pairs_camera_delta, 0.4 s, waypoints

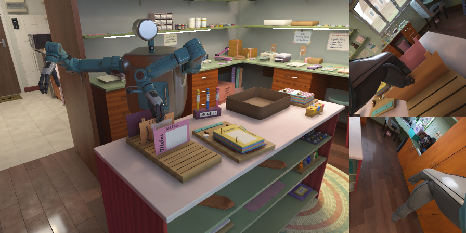R -659 -152 1302, 3 92 38, -17 38 -91, 96, tips 15 -12 123, 21 106 124, 4 106 125. L -82 15 1151, 11 95 29, -63 -16 76, 0, tips 16 -37 125, 22 -52 126, 5 -53 126. Base. Camera 1385, -3 -92 -38

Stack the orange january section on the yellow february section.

R: position x=+0 y=+0 z=+0 | L: position x=+0 y=-2 z=-1 rotation rx=-0.1 ry=+0.4 rz=+0.3 grip=-1 thumb thumb_x=+1 thumb_y=-12 thumb_z=-5 index index_x=-1 index_y=+5 index_z=-3 middle middle_x=+0 middle_y=+3 middle_z=-3 | base forward=+0 left=+0 turn_left=-0.1
